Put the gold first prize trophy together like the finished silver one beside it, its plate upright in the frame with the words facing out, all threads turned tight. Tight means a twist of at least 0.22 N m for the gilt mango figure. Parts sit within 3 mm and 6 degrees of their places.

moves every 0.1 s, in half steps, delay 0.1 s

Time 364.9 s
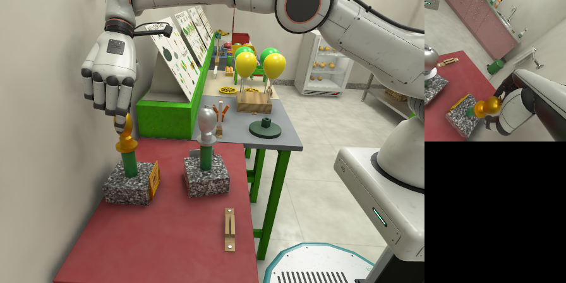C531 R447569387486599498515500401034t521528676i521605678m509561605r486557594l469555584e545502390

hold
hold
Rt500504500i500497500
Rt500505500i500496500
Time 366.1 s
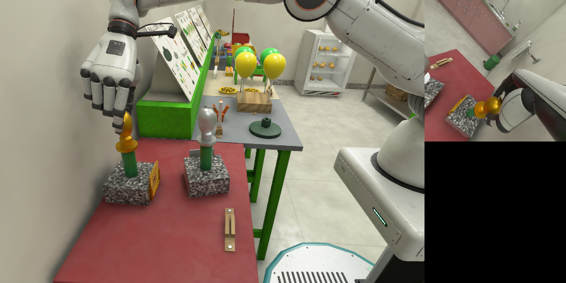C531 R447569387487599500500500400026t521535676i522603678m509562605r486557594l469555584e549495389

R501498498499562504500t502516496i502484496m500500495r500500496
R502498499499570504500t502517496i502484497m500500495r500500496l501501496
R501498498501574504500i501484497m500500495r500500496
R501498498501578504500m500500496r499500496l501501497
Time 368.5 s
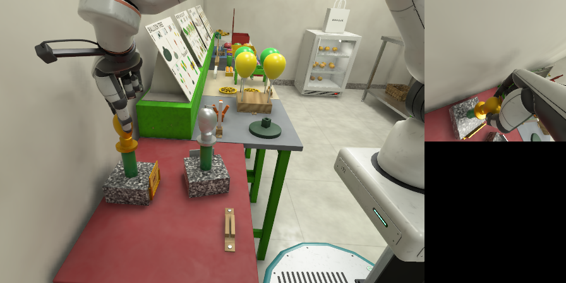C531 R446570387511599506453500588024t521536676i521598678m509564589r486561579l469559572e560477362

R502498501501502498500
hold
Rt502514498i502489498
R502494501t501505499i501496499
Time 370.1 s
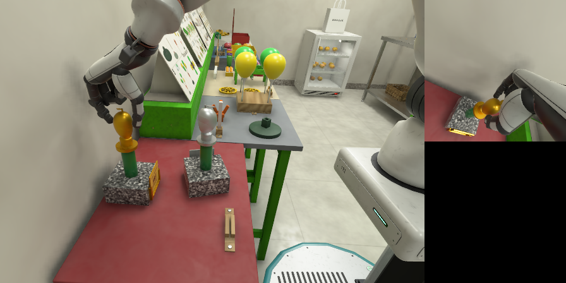C531 R447569387504599515402501522033t521529676i522604678m509562597r486560584l469557577e574466369

R505498503498462501500m500500505r500499507l501499506
R503498503498462501500r500500503
R504500501498462501500r500500502
R504500501498462501500
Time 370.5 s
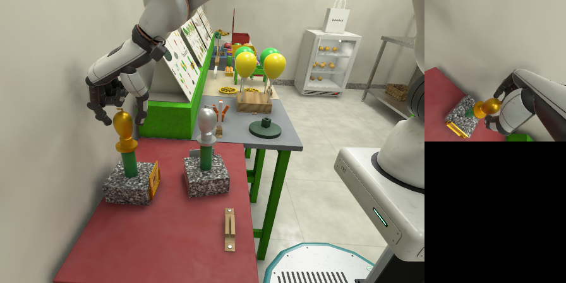C531 R447569387499599515400501491034t521528676i522605678m509561605r486557593l470555584e575465372

R504500501496460501500
R502498501496458501500
R502498499498454499500
R502500499498448499500m500501501
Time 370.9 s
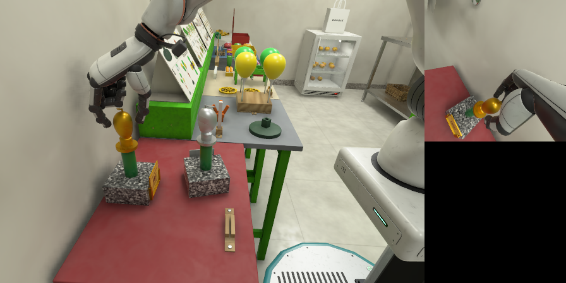C531 R447569387494599514408500462034t521528676i522605678m509561605r486557593l470555584e574466376

R502500501498442499500
R504500501498432499500
R504500501498424499500
R503500503498422499500
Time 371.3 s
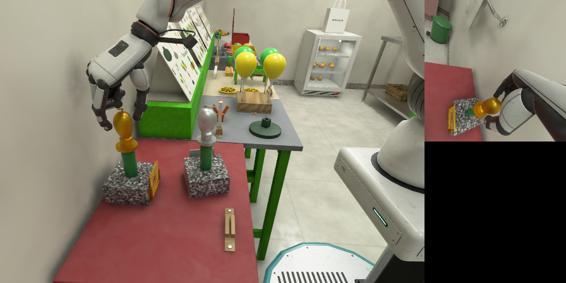C531 R447569387489599511433501425035t521528676i522605678m509562606r486557593l470555584e567472381

R503500503497426497500
R504500501497436497500
R504502501499442496500
R502500501499450496500
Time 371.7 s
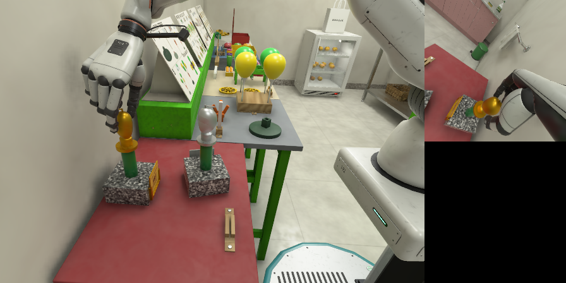C531 R447569387485599503483500402035t521528676i522605678m509562606r486557593l470555584e555486387

R502500499499456496500
R503502497499472496500
R503502497
hold
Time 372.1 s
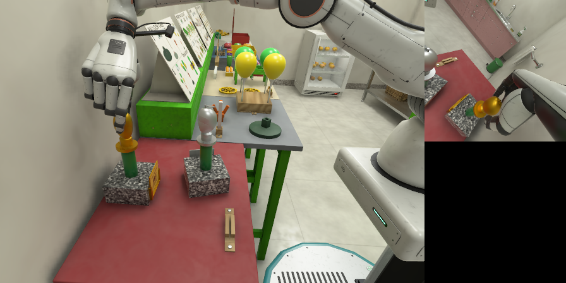C531 R447569387485599498514500401035t521528676i522605678m509562606r486557593l470555584e546500390

R503498497499500498500
hold
Rt500501500
Rt500505500i500496500
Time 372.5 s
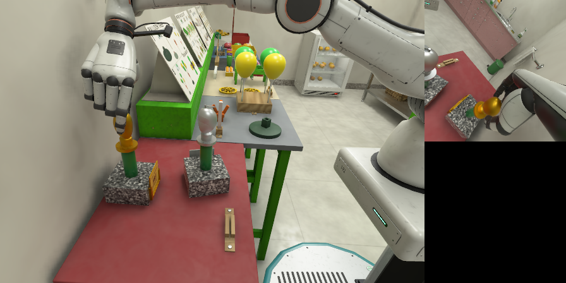C531 R447569387486599498515500401035t521528676i522605678m509562606r486557593l470555584e545502390

hold
Rt500504500i500496500
Rt500499500i499496500
R502498499500502500500i499496500
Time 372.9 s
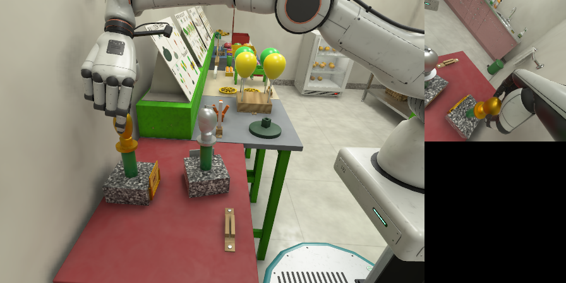C531 R447569387486599498515500401029t521532676i522601678m509562606r486557593l470555584e545502390

R502498499500504500500i500496500
R502500499500516500500t500501500i500499500
R502500499500532500500t501509499i501492499m500500497r500500498l500500499
R502498499501544502500t501516497i502486496m500499495r500500496l501501496
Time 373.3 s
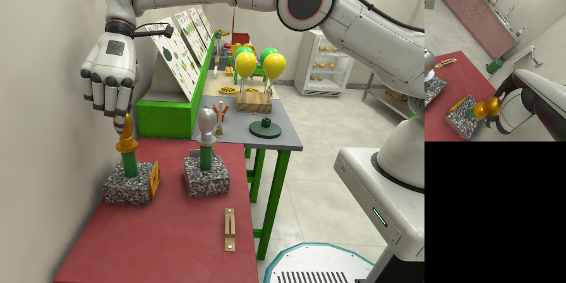C531 R447569387487599498509500400029t521531676i521599678m509562606r486557593l470555584e546500389

R502498499501552502500t501518496i502482495r500500496
R502498499501560502500i502484496m500500495r500500496l501501496
R502498499501568504500t503517496i502484496m500500495r500500496l501501497
R502498499501574504500m500500496r500501496l501501497
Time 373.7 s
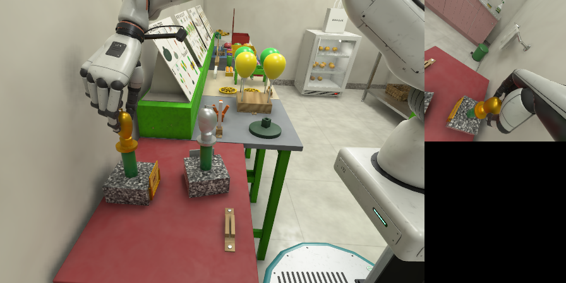C531 R447570386489599504471501404022t520535676i522595677m509561600r486557589l470556580e556484387

R502498499499578504500m500500496r500501496l500501497
R502498499501574504500m500500496r499501496l500501497
R502498499501566504500m500500496r499501496l500501497
R500498500503558503500t504516497i502483496m500501496r499501497l500501497
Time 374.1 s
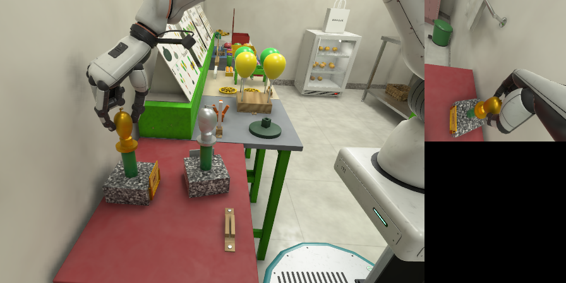C531 R447570386493599510424501435022t520536676i522596677m510562594r486558584l470558576e568471380

R500498500503550503500
R502498499502544501500m500502498r500502498
R502498499502542501500
R500498500502540501500
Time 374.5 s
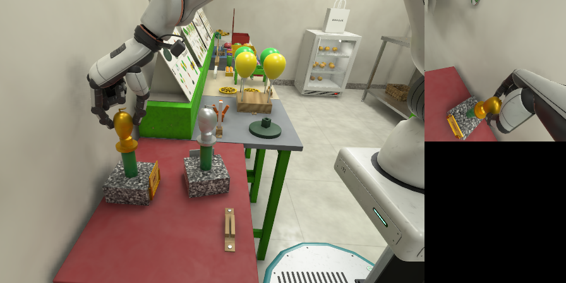C531 R447570387497599512405501469022t521536676i522596677m509563590r486559580l469559573e574466375

R500498500502538501500
R500498500501538502500
R502498499501538502500
R502498499502538499500
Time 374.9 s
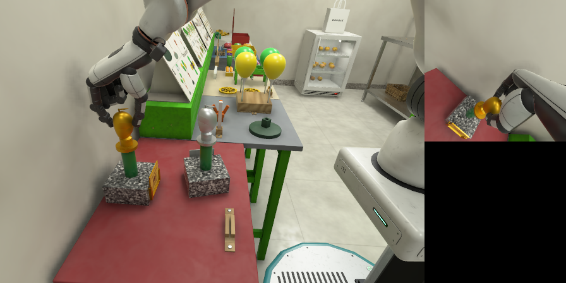C531 R447570387500599513400501499023t521535676i522595677m509564589r486560580l469559573e575465372

R500498500502542499500
R500500500502548499500
R500500500502554499500
R501498502504570499500
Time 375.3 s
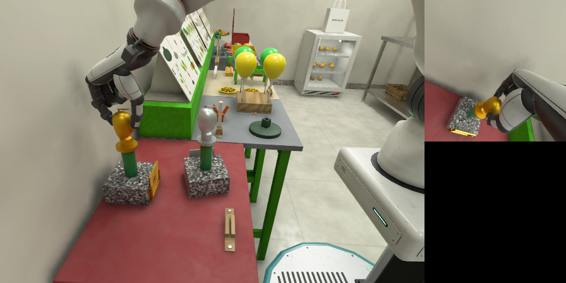C531 R447570387505599511405501531023t520536676i522596678m509564589r486560580l469559573e573466369

R499498502504582499500
R499498502504584499500
R499498502502584499500
R501500502502560499500
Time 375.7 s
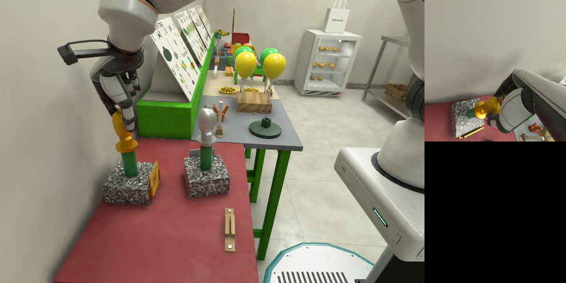C531 R447570387510599507437501578023t521535676i522595677m509564589r486560580l469559573e564473364

R502500501503524497500
R502498501
hold
R502498501500500500500
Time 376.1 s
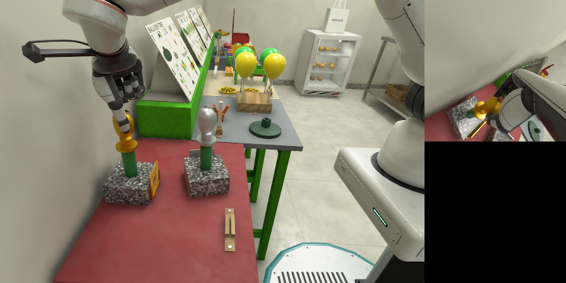C531 R447570387513599505460500592023t521535676i522595677m509564589r486560580l469559573e557479362

hold
Rt503511498i501490498
R502496501t500503500i500498500
R502492501500498500500t500499500i500501500
R502494501500494500500t500499500i500501500
R502496499500482500500t500498500i500501500
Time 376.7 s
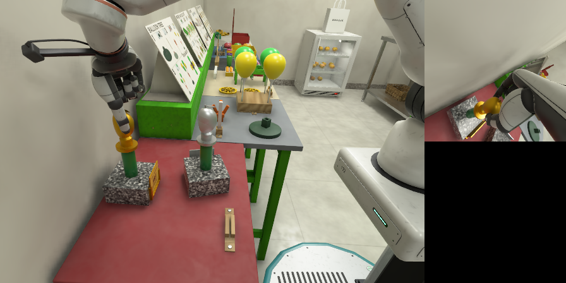C531 R447570387513599505459500591025t521534677i522597678m509564589r486560580l469559573e557479362

R502496499500452500500t499498500i500502500
R504496499501428502500t499494500i500506500m500499504r500499502l500499502
R506496498501422502500t499495500i500507500m500498509r500498506l500498505
R506498498499426502500t500496500i500505500m500498510r500498505
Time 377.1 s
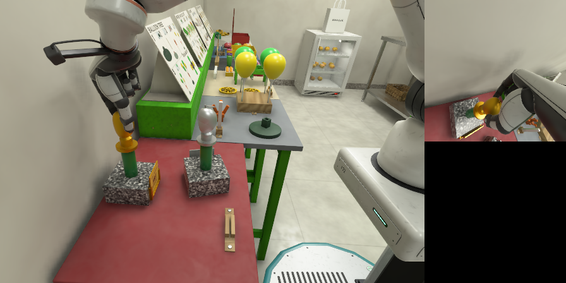C531 R446569387511599510432501573031t521530677i522600678m509564590r486560580l469559573e565472364

R504498499499430502500t500499500m499500509r500498509l501498507
R504498501499440502500t500501500m499500506l501499506
R504496501497450503500m500500504r500500506l501499506
R504496501497454503500m500500503r500500503l500500503
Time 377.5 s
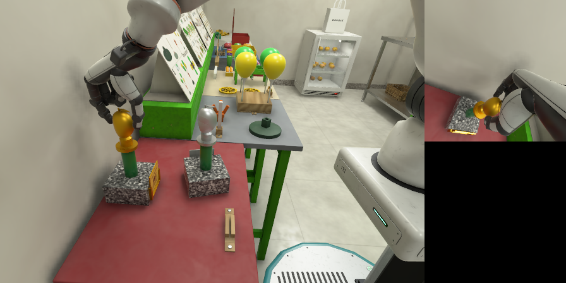C531 R447570387506599515404501529035t521527677i522605678m509562603r486557590l470556581e573466368

R502496501499460502500i499500500
R502498501498462501500
R503500503498462501500l501500500
R505498503496462501500
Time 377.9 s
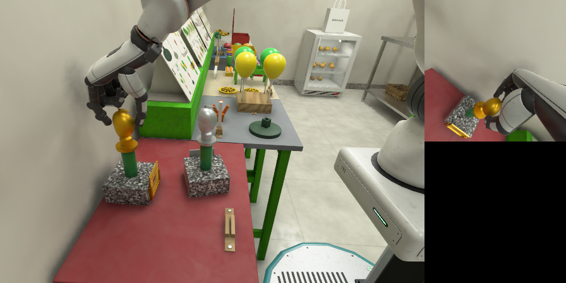C531 R447569387501599515400501497035t521528677i521605678m509562605r486557593l469556584e575465371

R504498501496462501500
R502498501498460501500
R502500501498458501500
R502500499498452501500
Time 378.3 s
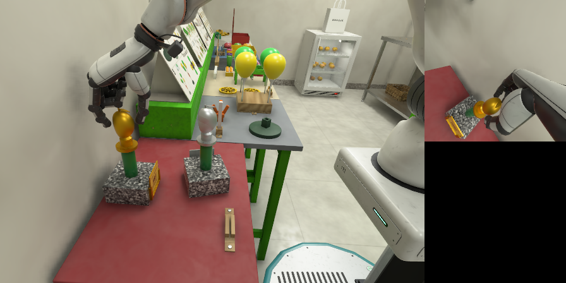C531 R447569387496599514405501468035t521528677i521605678m509562605r486557593l470556584e574466375

R502498499498446499500
R502498501498440499500
R505500503498430499500
R505500503498424499500
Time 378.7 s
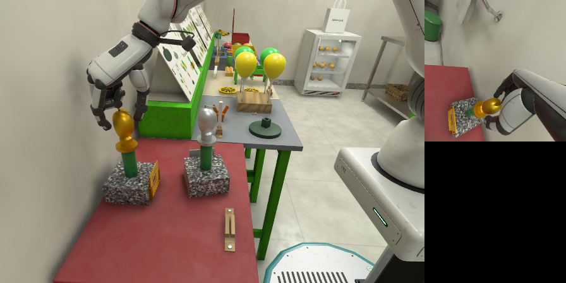C531 R447569387491599512426501433035t521528677i521605678m509562605r486557593l470556584e569470380

R502500501498424499500
R503500503497428497500
R502502501497436497500
R502502501499444496500
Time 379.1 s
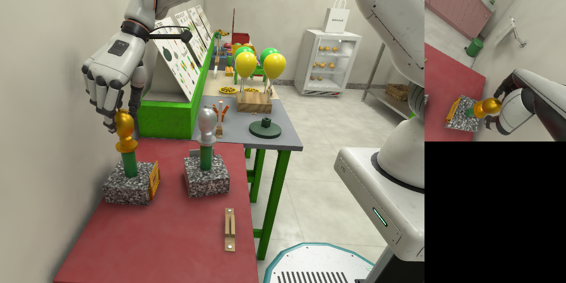C531 R447569387485599505474501404035t521528677i521605678m509562605r486557593l470556584e557483386

R502500501499452496500
R504500499499460496500
R504500499499476496500
R503500497
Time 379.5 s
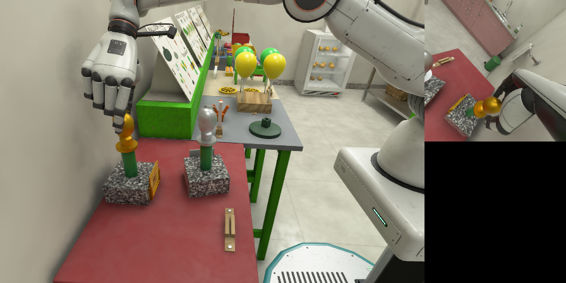C531 R447569387485599498511500401035t521528677i521605678m509562605r486557593l470556584e547499389

hold
hold
hold
hold
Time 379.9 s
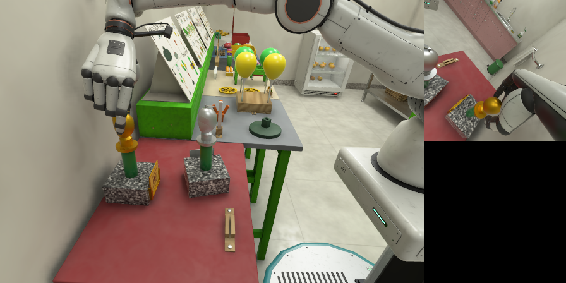C531 R447569387486599498515500401035t521528677i521605678m509562605r486557593l470556584e545502390

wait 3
Rt500505500i500495500
hold
Rt500505500i500495500
Rt500504500i500495500
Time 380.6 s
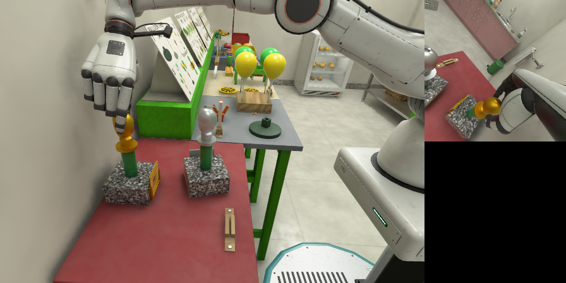C531 R447569387486599497515499401029t521532677i521602678m509562605r486557593l470556584e545502390

R504498499500502500500t500504500i500495500
R504498499500506500500t500504500i500495500
R501498498500520500500t500504500i500495500
R501500498500536500500t500501500i500499500
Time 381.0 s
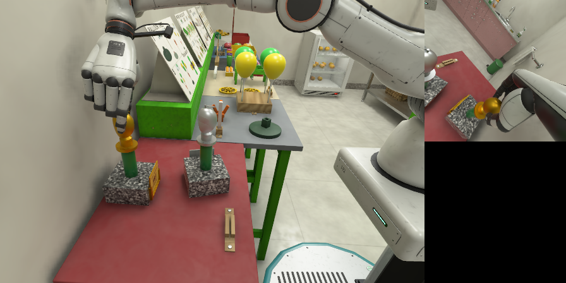C531 R447570387487599498512499401023t521536677i522597678m509562605r486557593l470556584e546501390

R502500499501548502500t501507498i501493498m500500498r500500499l500500499
R502500499501556502500t502514496i501486496m500499495r500500496l500500496
R502498499501562502500t503519495i502481495l501500496
R501498498501570504500m500500495r500500496l501501496
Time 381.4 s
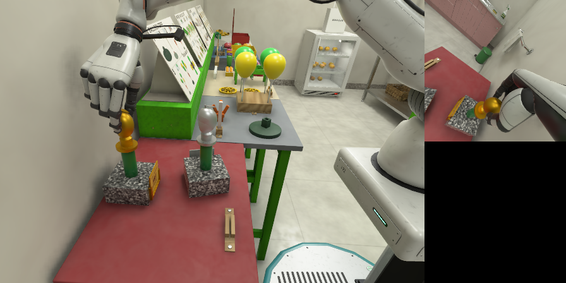C531 R447570386488599503479500402020t521537676i522596678m509562603r486557592l470556583e554487387

R503498497501574504500m500500495r500500496l501501496
R504498499501576504500t501518496m500500496r500500496
R502498499501572504500m500500496r500501496l500501497
R502498499501564504500m500500496r499501496l500501497
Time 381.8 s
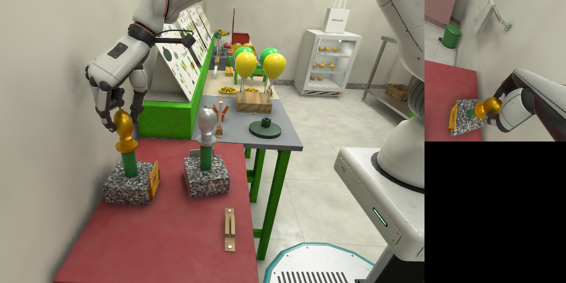C531 R447570386492599509431501428019t521538676i522595678m509561597r486557586l470557578e567473381

R502498499501556504500t502517496m500500496r499501496l500501497
R502498499502548501500m500501496l500501497
R502498499502544501500r500502498l500501498
R500498500502540501500
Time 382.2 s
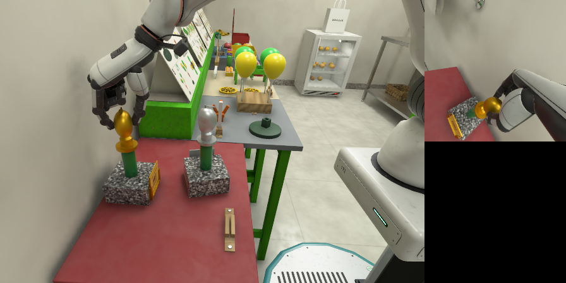C531 R447570386496599512407500464019t521538676i522596678m509562591r486558582l469558574e573467376

R502498499502538501500m500502499r500502499l500501499
R502498499502538501500
R502498499502538501500m500501499r499502499
R500498500502536499500
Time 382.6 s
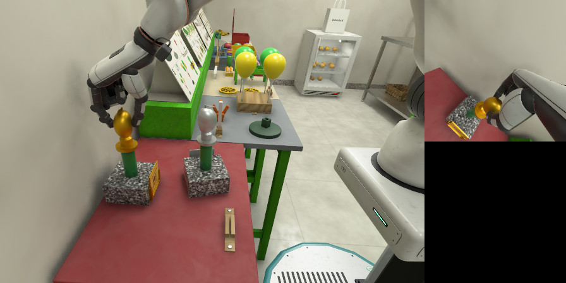C531 R447570387499599513400500494020t521538676i522596678m509564589r486560580l469560572e575465372

R500498500502538499500
R500498500502544499500
R500498500502548499500
R500498500502556499500
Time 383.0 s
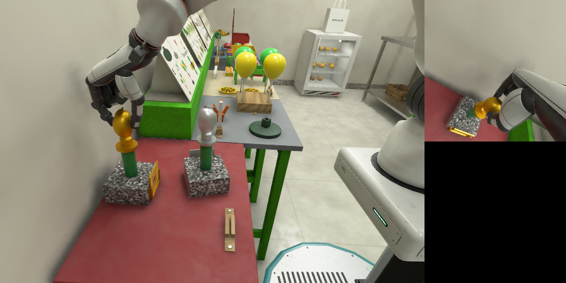C531 R447570387504599512403501524020t521538676i522596678m509564589r485561580l469560572e574466369

R501498502502572499500
R499498502502584499500
R499498502503586497500
R501498502503580497500
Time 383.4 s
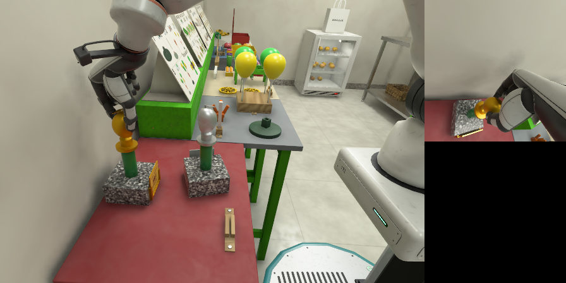C531 R447570387509599508428501570021t521538676i522596678m509564589r485561580l469560572e567471365

R502498501501552498500
R502498501501518498500
hold
hold
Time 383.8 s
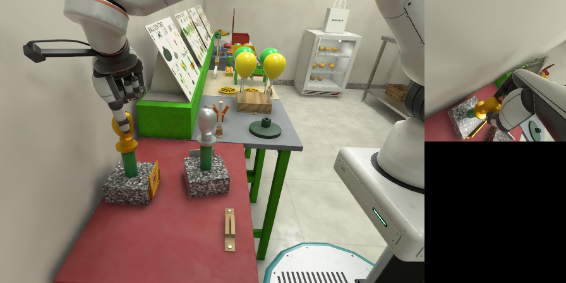C531 R447570387512599505460501592021t522538676i522596678m509564589r485561580l469560572e558479362

hold
hold
R503498503
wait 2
R503494503t501514497i502486497
R502492501t500505499i501494499
R501492502500496500500t500499500i500501500
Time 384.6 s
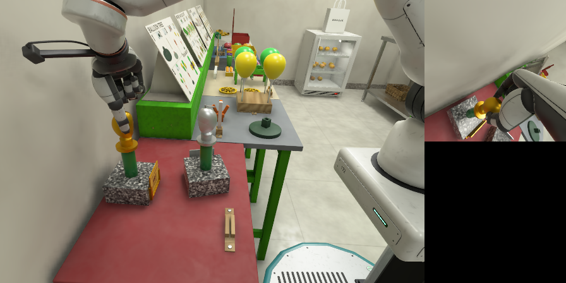C531 R447570387513599505460501591021t522538676i522596678m509564589r485561580l469560572e557479362

R502492501501486502500
R502494501501458502500t500499500i500502500
R504496499500432500500t500499500i500503500
R506498498500422500500t500495500i500505500m500499502r500499501l500499501
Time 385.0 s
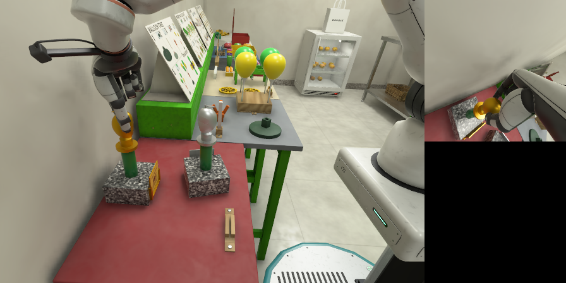C531 R446570387512599508446500584024t522535677i522597678m509564589r485561580l469560572e561476363

R506498498499424502500t499492500i500506500m500499508r501496504l501497504
R504498499499428502500t499492500i500505500m500499508r500497509l502496506
R504498499499438502500t499497500m500500509l501499506
R504498501497448503500m500500508r500500505l500499504
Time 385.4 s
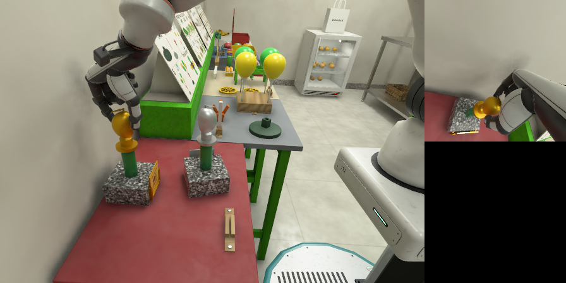C531 R447570387507599514409501541035t521527677i522604678m509563596r486557585l469556576e571467367

R504498501497454503500t500501500m500499507r500500503l500500502
R502498501499458502500r500500503l501500502
R502498501499462502500r500500503l501500502
R504498501498464501500r500500503l501500502
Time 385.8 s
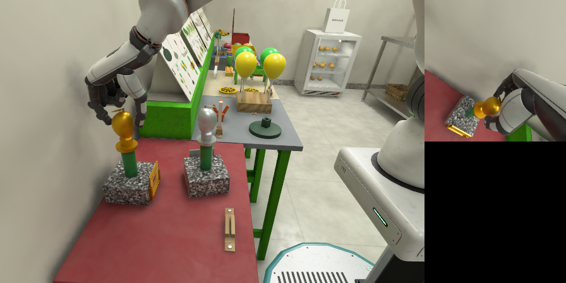C531 R447570387502599515400501506035t521527677i522605678m509562605r486557591l469556581e575465371

R504498501498462501500l500500503
R502500501496462501500
R504500501496460499500l500500502
R502500501498458501500
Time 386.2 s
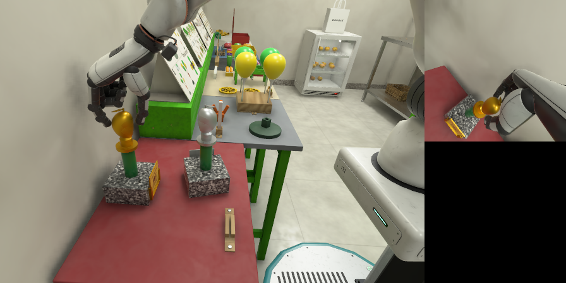C531 R447570387497599515403501477035t521527677i522605678m509561605r486557594l469556584e575465374

R502498499498452501500
R504500501498446499500
R504500501498442499500
R502500501498434499500
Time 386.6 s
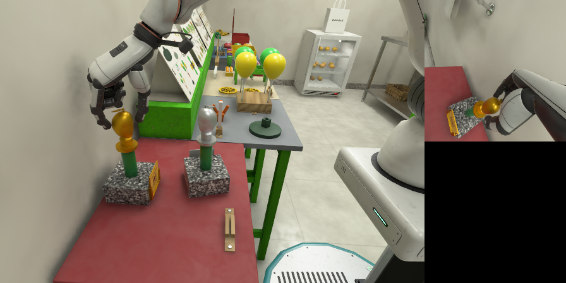C531 R447569387492599513417501444035t521527677i522605678m509561605r486557594l469556585e571468378

R502500501498424499500
R503500503498422499500
R503502503497426497500
R504502501497436497500
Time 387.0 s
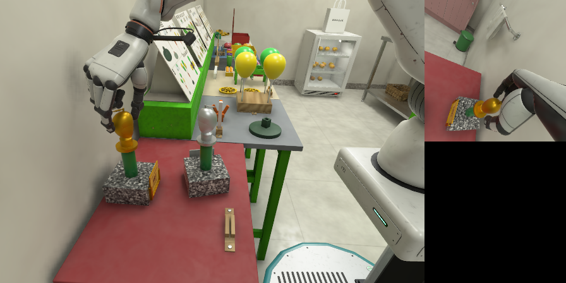C531 R447569387486599507458501409035t521527677i522605678m509561605r486557594l469556585e561478385

R504502501499442496500
R502500501499448496500
R502502499499456496500
R503502497499472496500
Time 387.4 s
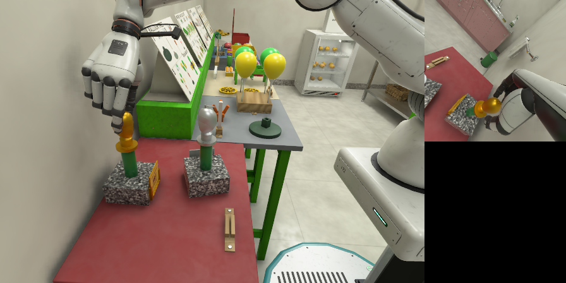C531 R447569387484599500503500400035t521527677i522605678m509561605r486557594l469556585e549494389

R503500497
hold
hold
hold
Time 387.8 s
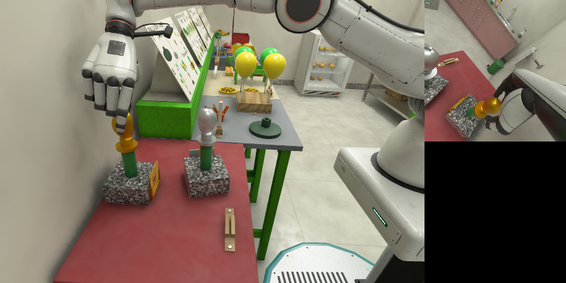C531 R447569387486599498515500401035t521527677i522605678m509561605r486557594l469556585e545502390

hold
hold
R503500495
hold
